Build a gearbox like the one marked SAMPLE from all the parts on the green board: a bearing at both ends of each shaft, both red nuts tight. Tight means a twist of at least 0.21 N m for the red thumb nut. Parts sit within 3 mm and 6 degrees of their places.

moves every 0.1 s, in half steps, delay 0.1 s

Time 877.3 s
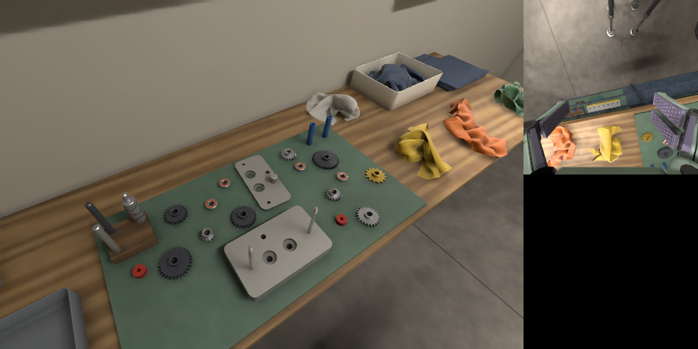C549 R657582320500600500406500467120e725560276

hold
B502502501
B506507504
B512513509
B518520514
B524527518
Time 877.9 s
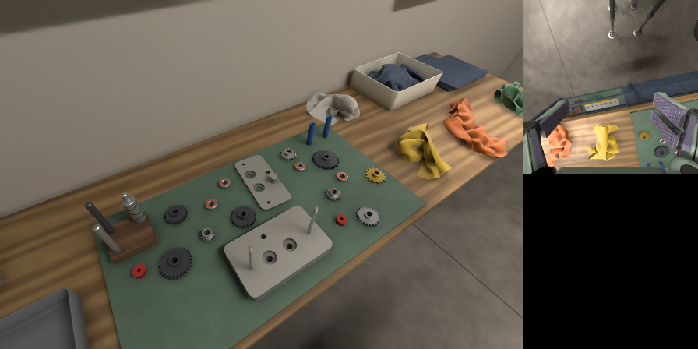C549 R648582322500600500406500465120e717560280

B528533521
B532537524
B535540526
B538542527
B538543528
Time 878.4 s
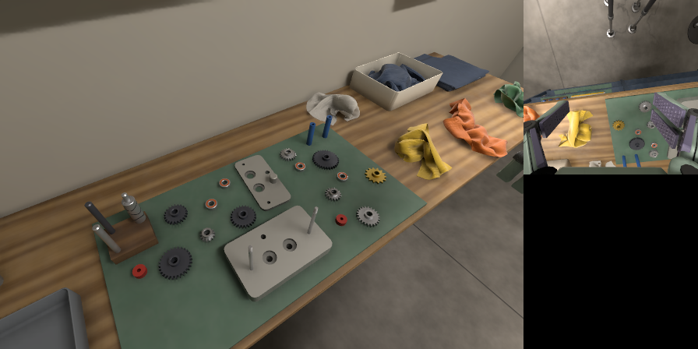C549 R612582329500600500410500457120e685560293

B537543528
B537543528
B535540526
B532537524
B527531521
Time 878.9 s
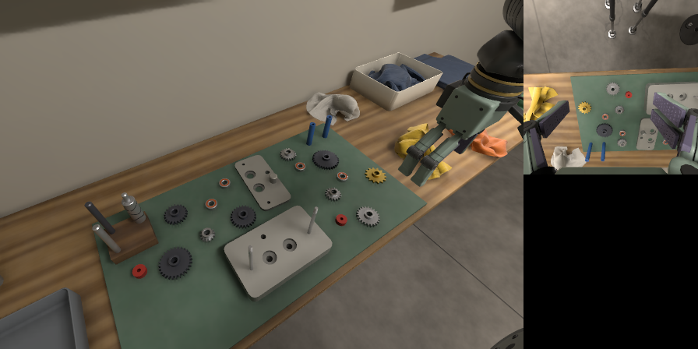C549 R572582333500600500414500448120e648560304

B522526517
B517519513
B512513509
B506506504
hold
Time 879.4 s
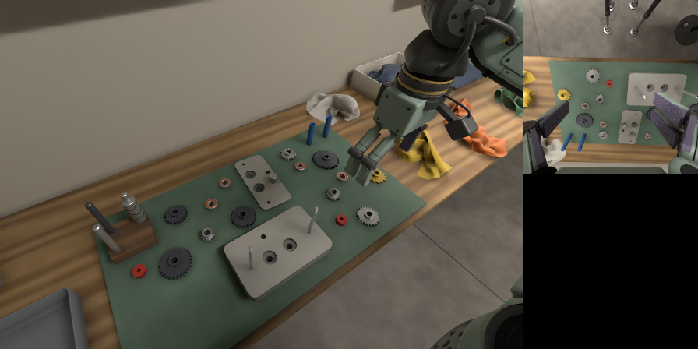C549 R554582333500600500417500445120e632560307

hold
hold
hold
R500500507500502500460e501492494
R503502515500504500460e500486490
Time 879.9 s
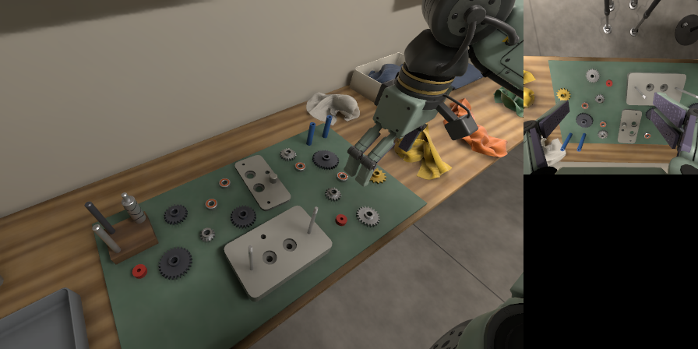C549 R555582333500600500416500445119e632560307

R507516532500510500460e502486486
R508534551500516500460e503494490
R510550567500522500460e501504502
R513560575500526500460
R513568578500530500460
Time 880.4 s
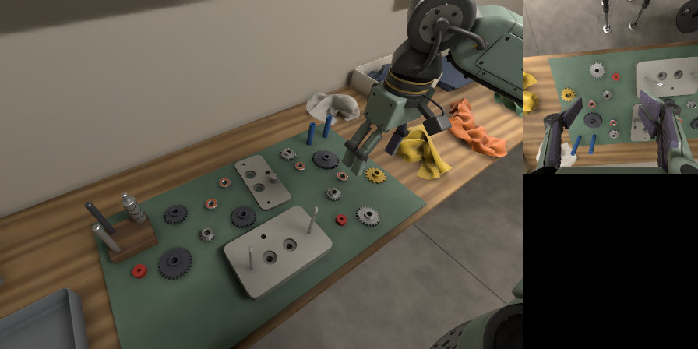C549 R557591347500600499409500459080e632559307

R513572578503534500464
R510572574503534500500
R512574573503534500500
R511578572502534499500
R511578566503532500500
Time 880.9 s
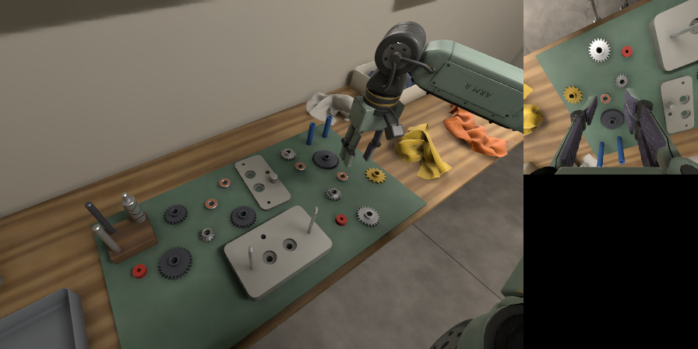C549 R560608364500600499401500485044e631565312

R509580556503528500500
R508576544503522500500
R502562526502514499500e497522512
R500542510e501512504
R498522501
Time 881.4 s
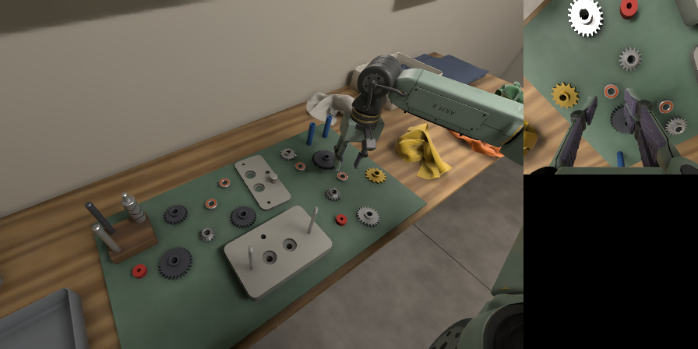C549 R562627376501600500400501504044e629573317

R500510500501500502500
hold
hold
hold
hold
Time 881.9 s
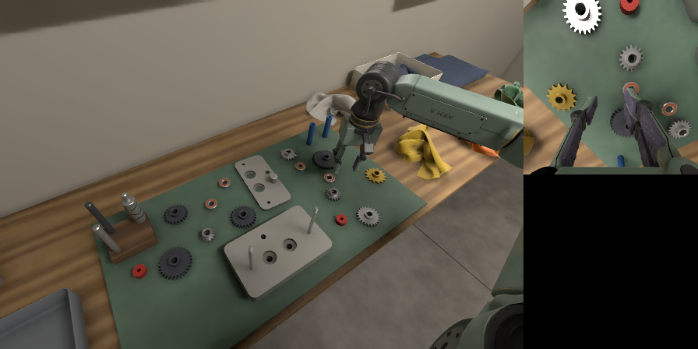C549 R562628376500600500400500504044e630574317

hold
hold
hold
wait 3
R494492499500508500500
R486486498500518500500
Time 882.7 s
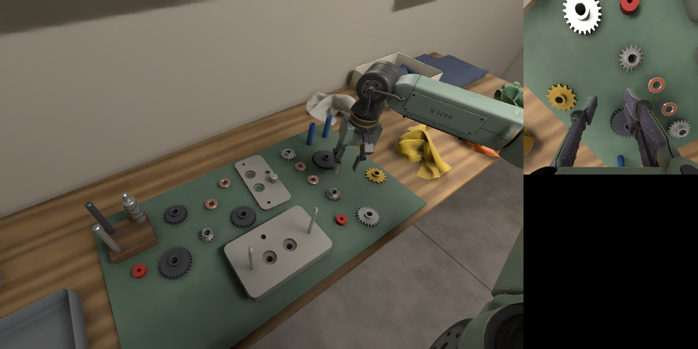C549 R561628376500600500400500505044e630574317

R478484497500528500500
R472488496500534500500
R466492495500538500500
R466494495500538500500
R470496497500536500500
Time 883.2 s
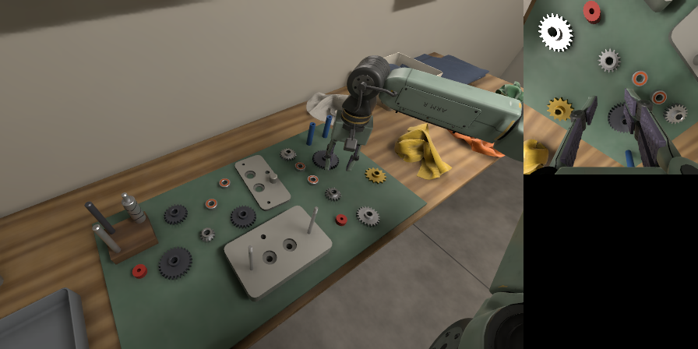C549 R554625374500600500406500535044e626569319

R472496496500536500500
R472498496500536500500
R471498494500536500500
R469500495500536500500
R469502495500538500500
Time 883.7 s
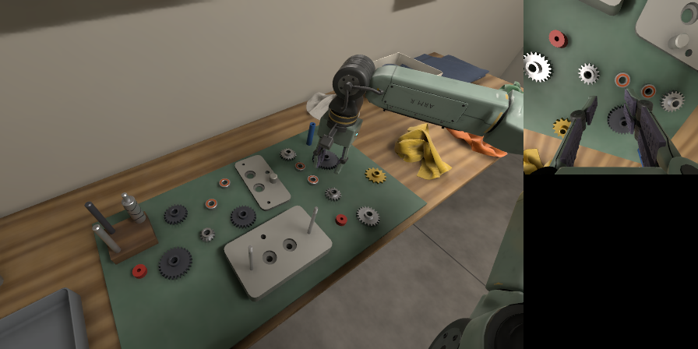C549 R546624373501600500423500564044e621566322

R469504495501538502500
R469508495501536502500e485506513
R475514496498530501500e489524518
R480520497498522501500e492526516
R492516499500512500500
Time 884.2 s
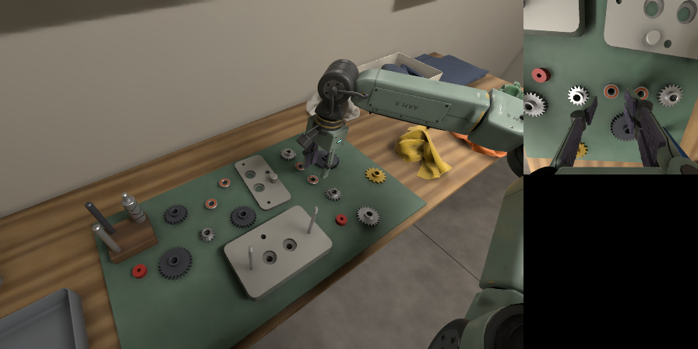C549 R540627372500600500445500583044e617568326

R496508498
hold
R500500500500500500500
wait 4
R501500502
hold
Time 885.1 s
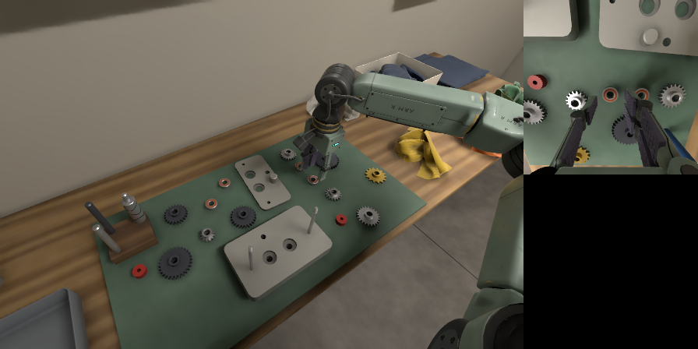C549 R539628372500600500446500584044e617568326

hold
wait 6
R502514499
R502530499
R502538499
R500536500500500500492
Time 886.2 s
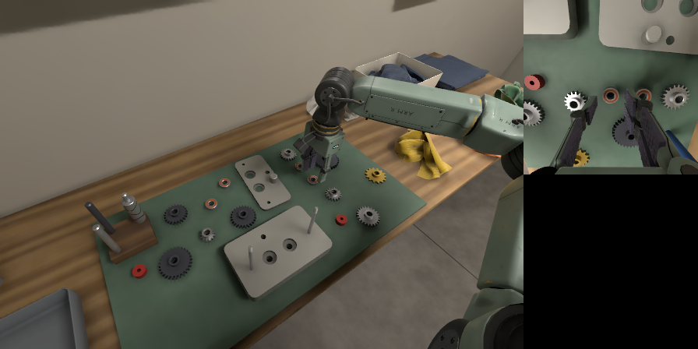C549 R540632372500600500446500584044e617571326

R500524500
R500512500
hold
R500500500
R500500500500500500484
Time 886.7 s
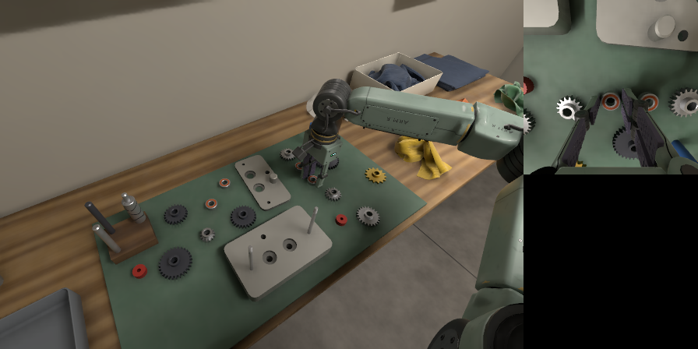C549 R540636372500600500446500584036e617572327

hold
hold
hold
hold
hold
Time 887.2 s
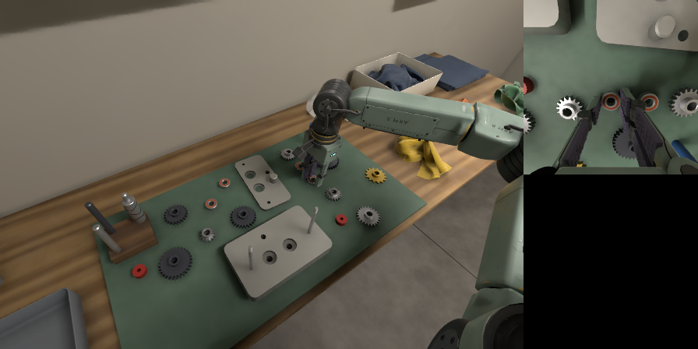C549 R540636372500600500446500584030e617572327

R500498500
R500488500
R498472497
R493448483
R487428465
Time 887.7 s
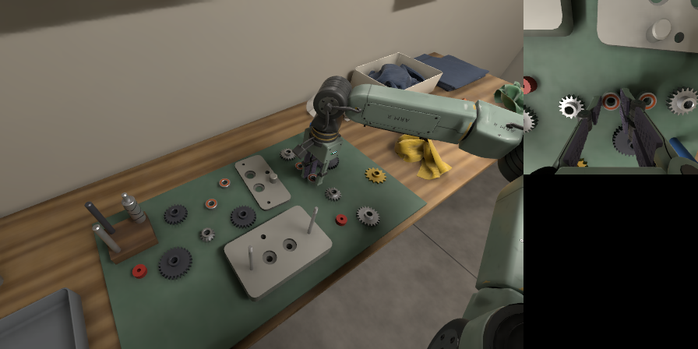C549 R539634372500600500446500584030e617571326

R478418447
R473418433
R471428427e495484496
R467432422e494494502
R466440416
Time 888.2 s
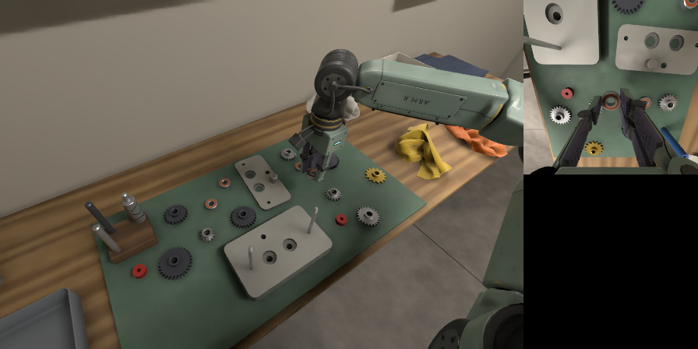C549 R533613356500600501446500584030e617562323

R463446413
R461456407
R459466404e475492513
R461488407e474506522
R464514414
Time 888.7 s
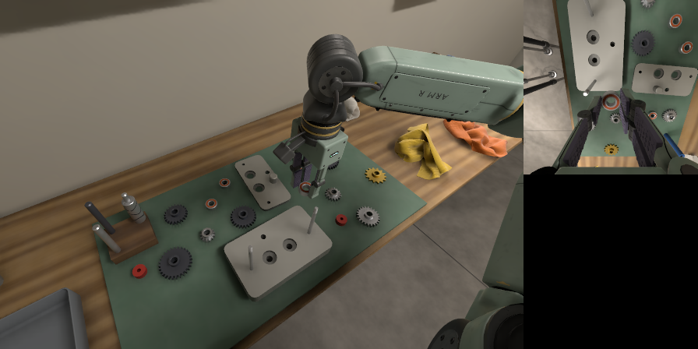C549 R524601332500600501446499584030e611557324

R471546434e479522525
R480572455e482550536
R489586478e495556531
R497582492e503542518
R500560497
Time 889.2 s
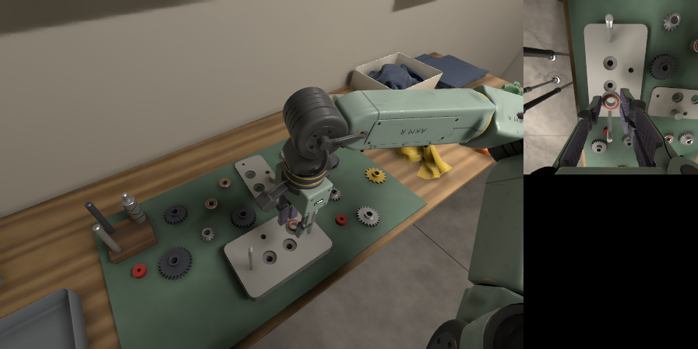C549 R518616320501600500446501584030e607565330

R500536500
R500516500
hold
hold
hold
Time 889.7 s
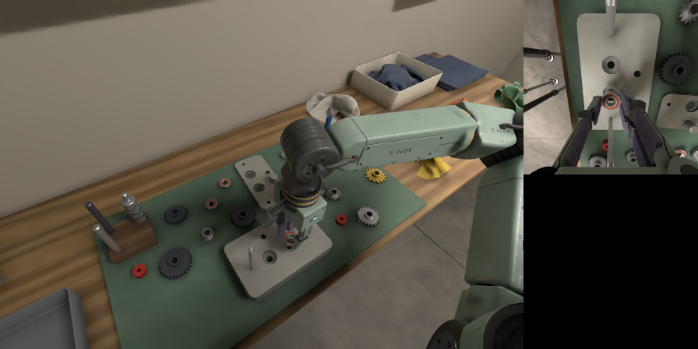C549 R518623319500600500446500584030e608567331

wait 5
R500512500
R499526498
R499530498
R499524498
R500518500
